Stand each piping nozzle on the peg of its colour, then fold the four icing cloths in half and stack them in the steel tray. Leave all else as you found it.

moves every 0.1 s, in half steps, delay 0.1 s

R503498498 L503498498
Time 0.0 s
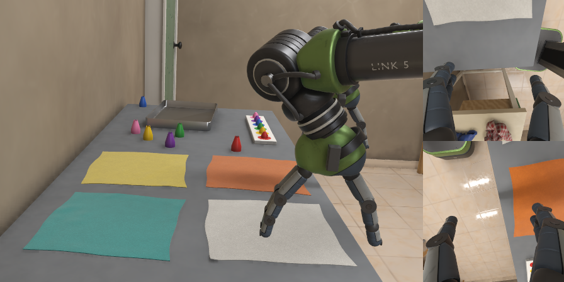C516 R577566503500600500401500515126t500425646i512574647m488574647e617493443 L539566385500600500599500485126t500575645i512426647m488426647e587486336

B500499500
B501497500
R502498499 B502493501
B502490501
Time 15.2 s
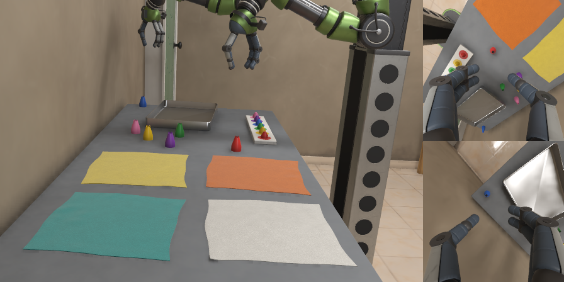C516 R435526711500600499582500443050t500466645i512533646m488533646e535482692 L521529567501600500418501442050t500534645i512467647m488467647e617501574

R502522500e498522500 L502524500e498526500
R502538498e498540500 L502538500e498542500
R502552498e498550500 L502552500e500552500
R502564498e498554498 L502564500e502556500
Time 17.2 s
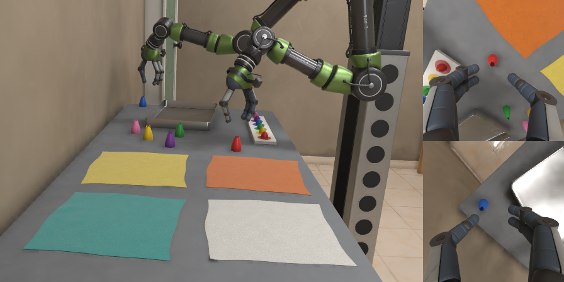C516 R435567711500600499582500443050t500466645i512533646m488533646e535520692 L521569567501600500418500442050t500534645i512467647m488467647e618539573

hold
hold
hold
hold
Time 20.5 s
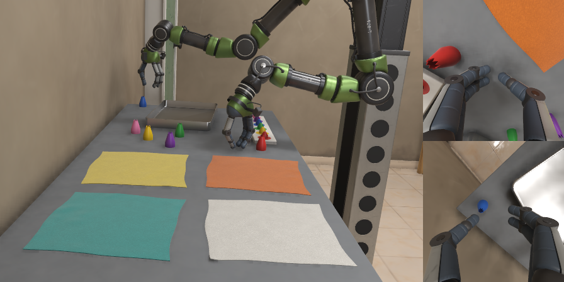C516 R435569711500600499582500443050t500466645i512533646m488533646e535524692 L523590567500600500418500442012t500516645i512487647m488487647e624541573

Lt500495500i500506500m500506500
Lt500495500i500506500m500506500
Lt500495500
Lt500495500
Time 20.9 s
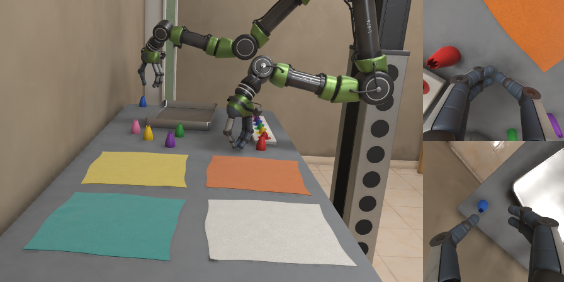C516 R435569711500600499582500443050t500466645i512533646m488533646e535524692 L523590567500600500418500442000t500510645i512494647m488494647e624542573

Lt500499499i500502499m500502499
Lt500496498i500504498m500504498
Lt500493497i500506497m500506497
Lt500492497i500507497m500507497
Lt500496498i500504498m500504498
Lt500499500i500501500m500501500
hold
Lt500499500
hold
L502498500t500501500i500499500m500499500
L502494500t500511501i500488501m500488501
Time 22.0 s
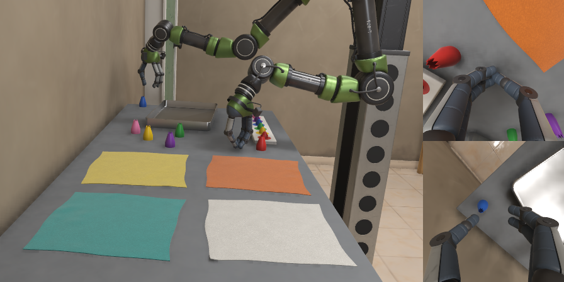C516 R435569711500600499582500443050t500466645i512533646m488533646e535524692 L523590567500600500418500442000t500506645i512497646m488497646e624542573

L502486500t500521501i500476501m500476501
L502478500t500524500i500478500m500478500
L502468500i500481499m500481499
L502460500
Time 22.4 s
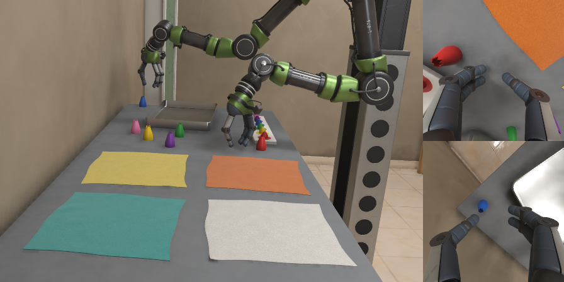C516 R435569711500600499582500443050t500466645i512533646m488533646e535524692 L523588567500600500418500442033t500527646i512477647m488477647e623542573

L502454500
L504450500
L512450502500498500500
L522454504
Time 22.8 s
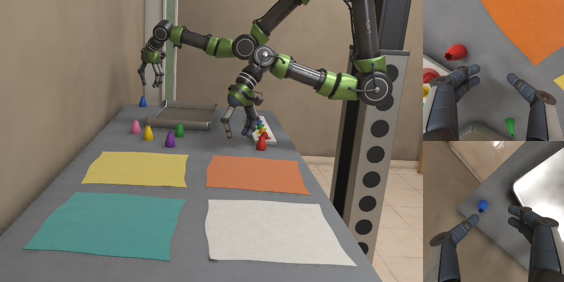C516 R435569711500600499582500443050t500466645i512533646m488533646e535524692 L523580567500600500418500442047t500532645i512469646m488469646e623542573

L534464508
L542476511
L550486513
L552494513
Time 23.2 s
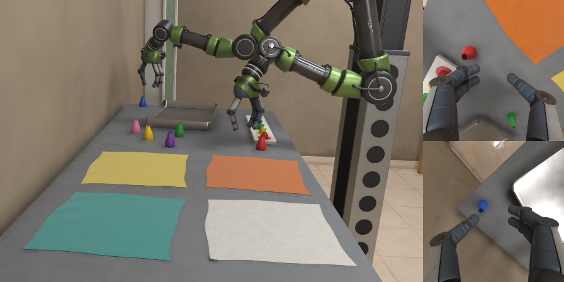C516 R435569711500600499582500443050t500466645i512533646m488533646e535524692 L528575569500600500419500442047t500532645i512468646m488468646e625541572

L554498513
L552502513
L550506513
L546514513
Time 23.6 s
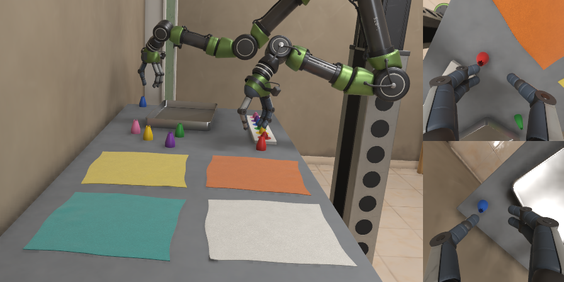C516 R435569711500600499582500443050t500466645i512533646m488533646e535524692 L536575571500600500419500442047t500532645i512468646m488468646e633538569

L538522511
L526528506
L514528504
L508522500
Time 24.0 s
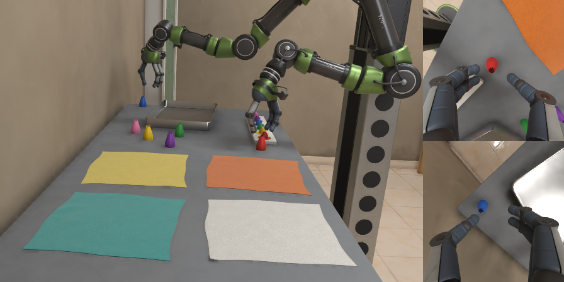C516 R435569711500600499582500443050t500466645i512533646m488533646e534524692 L542578573500600500419500442047t500532645i512468646m488468646e640534565

L504516500
hold
hold
hold
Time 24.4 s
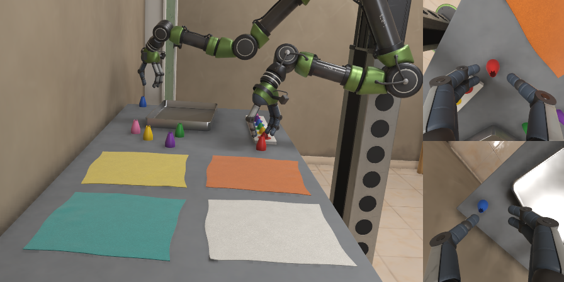C516 R435569711500600499582500443050t500466645i512533646m488533646e534524692 L542581573500600500419500442047t500532645i512468646m488468646e641534565

hold
L502506500
L502512500
L502522500
L502530500
L502534500
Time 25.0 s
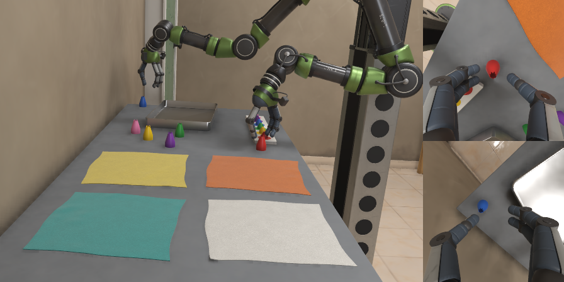C516 R435569711500600499582500443050t500466645i512533646m488533646e534524692 L542582573500600500419500442047t500532645i512468646m488468646e641534565

L502534500502502500500
L502532498
L502526498
hold
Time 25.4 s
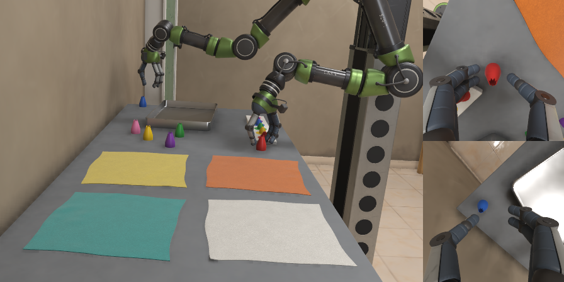C516 R435569711500600499582500443050t500466645i512533646m488533646e534524692 L542588573500600500418500442047t500532645i512468646m488468646e641534565

hold
L502502500
Lt500496500i500504500m500504500
Li500510500m500510500
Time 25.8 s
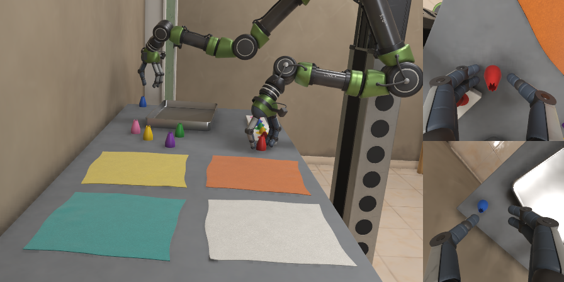C516 R435569711500600499582500443050t500466645i512533646m488533646e534524692 L542590573500600501418500442047t500532645i512468646m488468646e641533565

Lt500495500i500504500m500504500
Lt500496500i500504500m500504500
Lt500496500i500503500m500503500
Lt500496500
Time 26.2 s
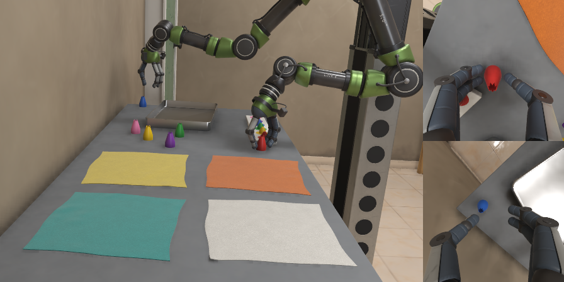C516 R435569711500600499582500443050t500466645i512533646m488533646e534524692 L542590573500600501418500442034t500526645i512475646m488475646e641533565

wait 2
Lt500498500i500502500m500502500
Lt500501500i500499500m500499500
Lt500497500i500502500m500502500
Lt500500501i500500501m500500501
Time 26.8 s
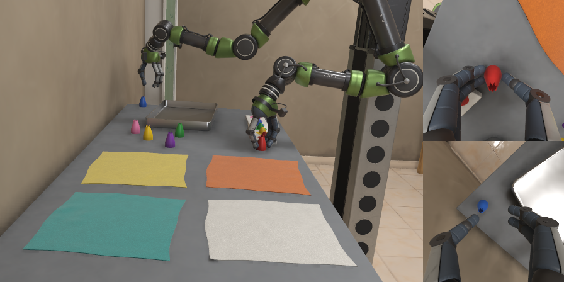C516 R435569711500600499582500443050t500466645i512533646m488533646e534524692 L542590573500600501418500442028t500523645i512478646m488478646e641533565

hold
Lt500501500
hold
Li500500499m500500499
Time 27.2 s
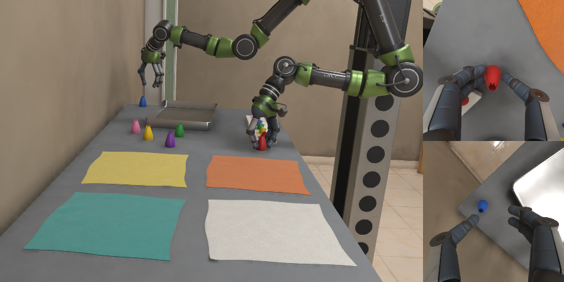C516 R435569711500600499582500443050t500466645i512533646m488533646e534524692 L542590573500600501418500442028t500523646i512478647m488478647e641533565

hold
Lt500498499i500503499m500503499
Lt500496499i500504499m500504499
Lt500499500i500501500m500501500
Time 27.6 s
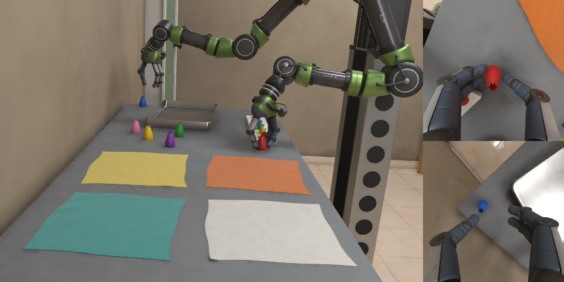C516 R435569711500600499582500443050t500466645i512533646m488533646e534524692 L542590573500600501418500442027t500523645i512479646m488478646e641533565

Lt500497500i500501500m500501500
hold
Lt500496499m500502500
Li500502499m500503499
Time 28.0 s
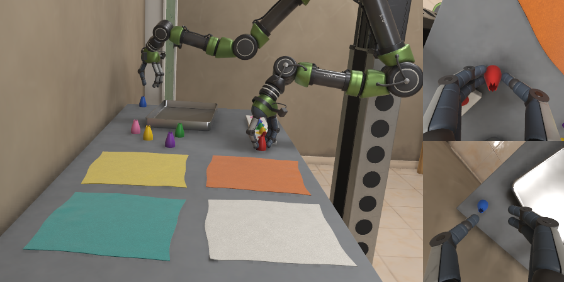C516 R435569711500600499582500443050t500466645i512533646m488533646e534524692 L542590573500600501418500442026t500522645i512480646m488478647e641533565

Lm500504499
Li500503499
hold
L502496500
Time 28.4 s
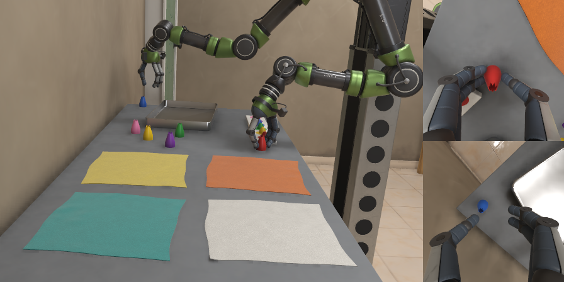C516 R435569711500600499582500443050t500466645i512533646m488533646e534524692 L542590573500600501418500442025t500522645i512480646m488479647e641533565

L502488500
L502474500
L502452502
L504436510
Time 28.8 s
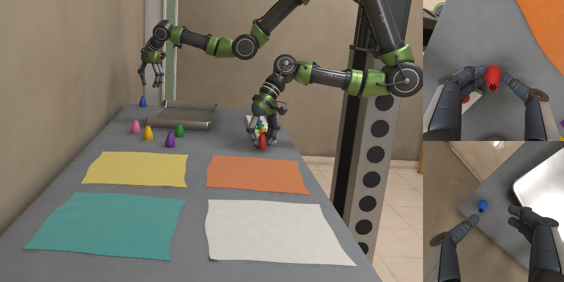C516 R435569711500600499582500443050t500466645i512533646m488533646e534524692 L542588573500600501418500442025t500522645i512480646m488479647e641533565

L508436530
L513448552498500500500
L517468570
L519484580
